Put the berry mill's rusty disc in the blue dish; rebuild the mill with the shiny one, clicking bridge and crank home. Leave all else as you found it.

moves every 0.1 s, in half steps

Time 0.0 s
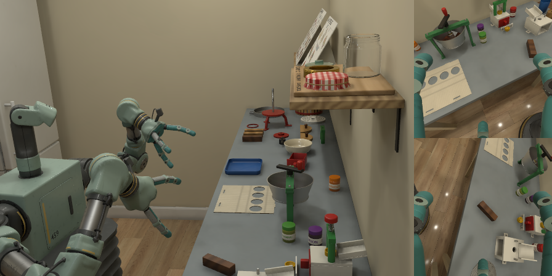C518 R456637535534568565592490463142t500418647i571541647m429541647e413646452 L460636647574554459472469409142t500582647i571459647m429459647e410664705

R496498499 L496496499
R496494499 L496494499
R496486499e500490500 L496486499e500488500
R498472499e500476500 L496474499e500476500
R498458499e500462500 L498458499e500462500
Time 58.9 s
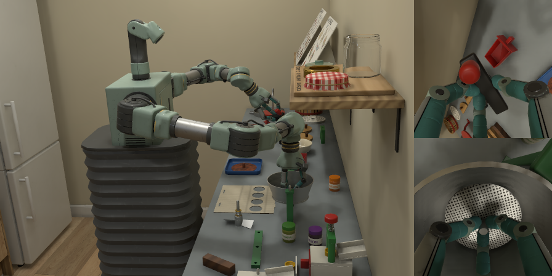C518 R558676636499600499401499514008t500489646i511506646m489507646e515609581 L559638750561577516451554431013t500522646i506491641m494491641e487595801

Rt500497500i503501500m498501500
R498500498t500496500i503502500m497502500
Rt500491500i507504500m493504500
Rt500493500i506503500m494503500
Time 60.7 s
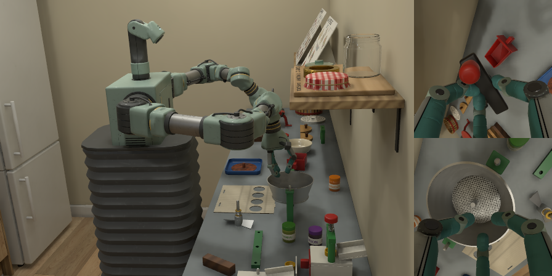C518 R547655633520598502403519514028t500478646i519511646m481511646e510599569 L559638750561577516451554431013t500522646i506491641m494491641e487595801

R366494474508498465500
R364510475504500481500
R369524476502500502500
R379542477496500523500
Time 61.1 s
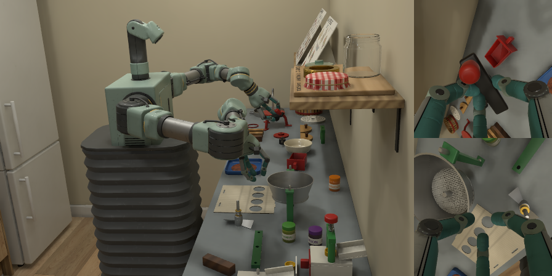C518 R526657629530595504405529515028t500478646i519511646m481511646e502601558 L559638750562577516451554431013t500522646i506491641m494491641e487595801

R393560480494500537500
R416582483493500543500
R440596486495500543500
R465598492496500533500
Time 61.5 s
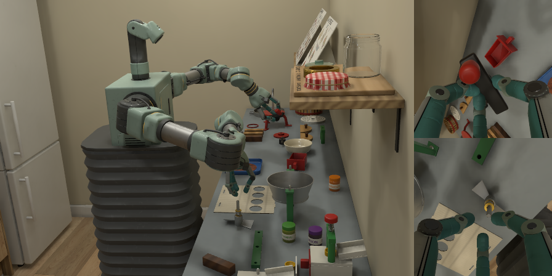C518 R513669627510599501401510514028t500478646i519511646m481511646e500609557 L559638750561577516451554431013t500522646i506491641m494491641e487595801

R481590496498500522500
R494566499
R498544498
R498522498
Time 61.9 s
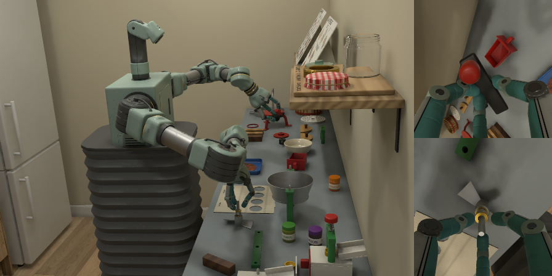C518 R511682627500600500401500514028t500478646i519511646m481511646e499617558 L559638750561577516451554431013t500522646i506491641m494491641e487595801

hold
hold
hold
Rt500503500i497498500m503499500
Rt500504500i496498500m503498500
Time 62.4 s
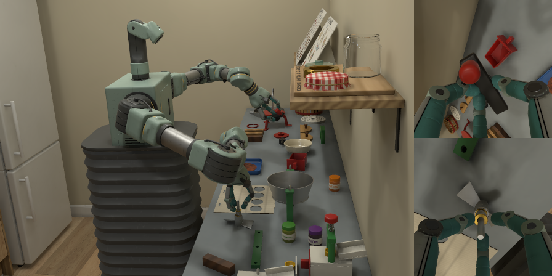C518 R511683627500600500401500514026t500479646i518510646m482510646e499618558 L559638750561577516451554431013t500522646i506491641m494491641e487595801

Rt500504500i496498500m503498500
Rt500504500i496498500m503498500
Rt500504500i496498500m504498500
Rt500504500i496498500
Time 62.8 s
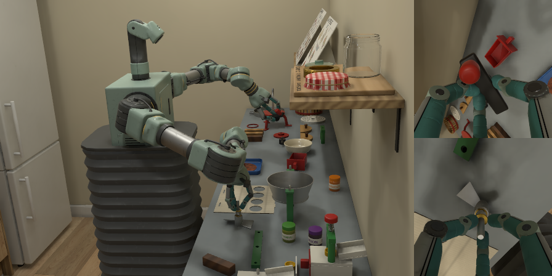C518 R511683627500600500401500514017t500484646i514508647m485508646e499618558 L559638750561577516451554431013t500522646i506491641m494491641e487595801

Rt500504500i496498500m504498500
Rt500504500i496498500m504498500
Rt500499500i496498500
Ri495497500m504498500
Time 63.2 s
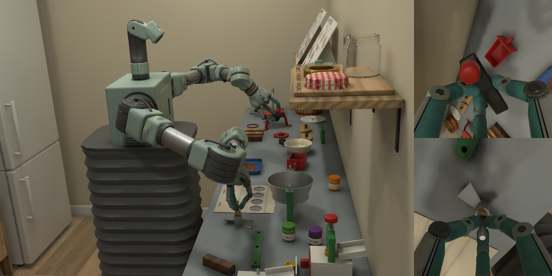C518 R511683627500600500401500514009t500486647i510506647m489506647e499618557 L559638750561577516451554431013t500522646i506491641m494491641e487595801

Ri495497500m504498500
Ri497498500m499500500
Rt500510496i488493492m511493493
Rt500520490i478487482m522487483
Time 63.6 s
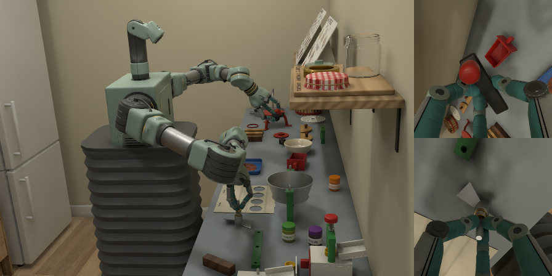C518 R511683627500600500401500514005t500486646i506503646m491505646e499618557 L559638750561577516451554431013t500522646i506491641m494491641e487595801

R498496498t500526484i471483472m530483474
R498484498i473484474m529483475
R498468500i474484476m528483476
R500440500m523483479
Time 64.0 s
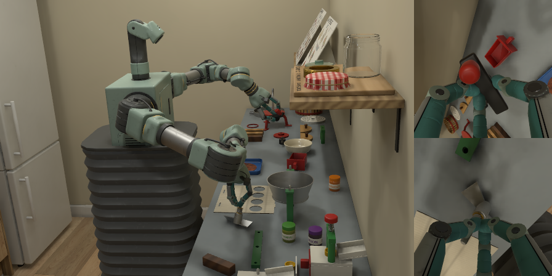C518 R511680627500600500401500514000t500490644i502499642m497505643e499617557 L559638750561577516451554431013t500522646i506491641m494491641e487595801

R500414500m523484479
R506392499t500499502i503504504m496499503
R504414500t500500502i501503504m498498503
R502450500t500502502
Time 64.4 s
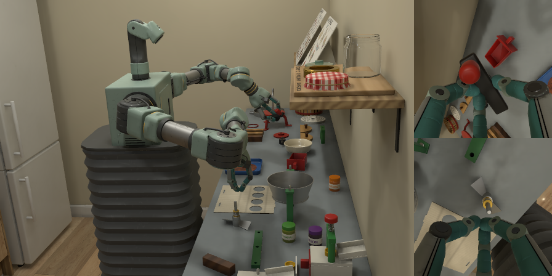C518 R512666627500600500401500514002t500488647i504501646m492506647e501607557 L559638750561577516451554431013t500522646i506491641m494491641e487595801

R498482500t500505500m503496500
Rt500507499m505496499
Rt500506497i496498498m506496497
Rt500514492i485492490m516490489
R496500498t500509494i489494492m512493491
R496504498t500498497i501501497m501500496
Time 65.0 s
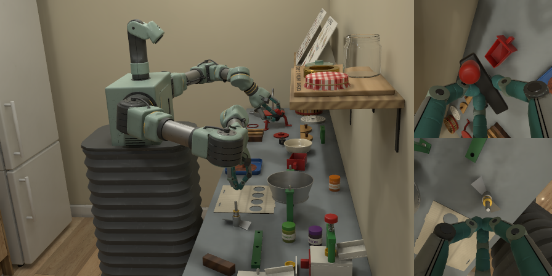C518 R512665627500600500401500514000t500492647i504502646m493503647e501606557 L559638750561577516451554431013t500522646i506491641m494491641e487595801

R494510497t500488499i513508500m490506499
R492518497t500486500i515509501m487507500
R489528495t500489501
R487536495t500495501m493504501
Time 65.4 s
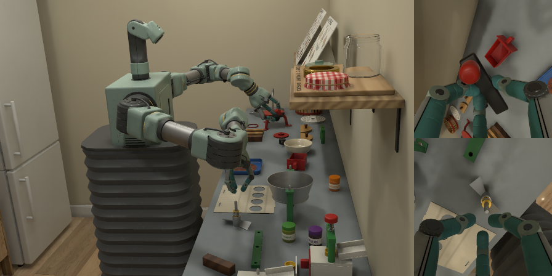C518 R511667627500600500401500514020t500480646i515508646m484508646e501608557 L559638750561577516451554431013t500522646i506491641m494491641e487595801

R487540493
R487540495m500501500
R489538495t500501500
R494534497
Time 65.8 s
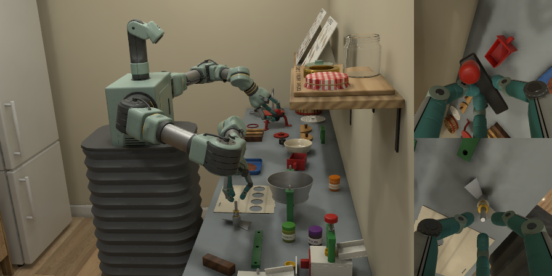C518 R509674626500600500401500514029t500477647i519511647m480511647e499613557 L559638750561577516451554431013t500522646i506491641m494491641e487595801

R496532498
R498532498
R496530498
R498524498
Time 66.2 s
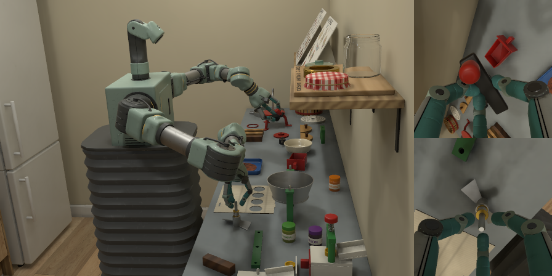C518 R509680626500600500401500514028t500478647i519511647m481511647e498616557 L559638750561577516451554431013t500522646i506491641m494491641e487595801

R498518500
R498512500
hold
hold
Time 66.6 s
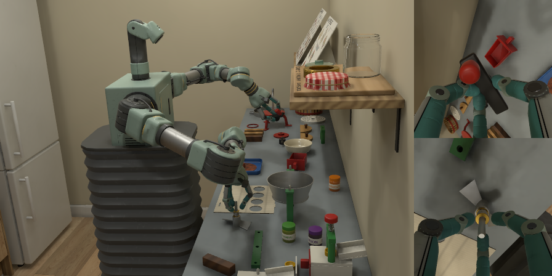C518 R509683626500600500401500514028t500478647i519511647m481511647e498618557 L559638750561577516451554431013t500522646i506491641m494491641e487595801

hold
R498498498t500501500i499499500m501499500
Rt500505500i496498500m504497500
hold
Rt500505500i496498500m504498500
Rt500505500i495498500m505498500
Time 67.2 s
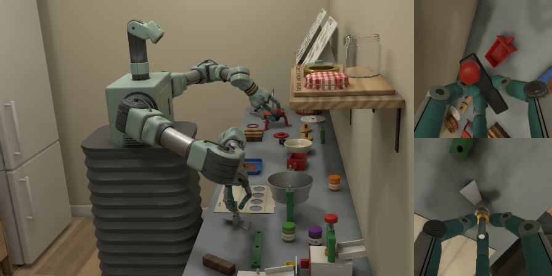C518 R509683626500600500401500514020t500483647i516509647m484509647e498618557 L559638750561577516451554431013t500522646i506491641m494491641e487595801

Rt500505500i496498500m505498500
Rt500505500i495497500m505497500
Rt500505500i495497500m505497500
Rt500499500i495497500m505497500
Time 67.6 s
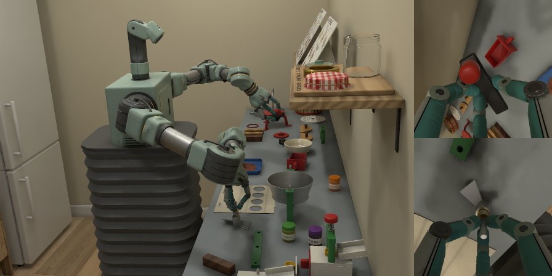C518 R509683626500600500401500514009t500488647i511507647m489506647e498618557 L559638750561577516451554431013t500522646i506491641m494491641e487595801

Ri500499500m505497500
Rt500504498i496498498m503498498
Rt500516493i485491490m515492490
Rt500523488i476486482m522487482
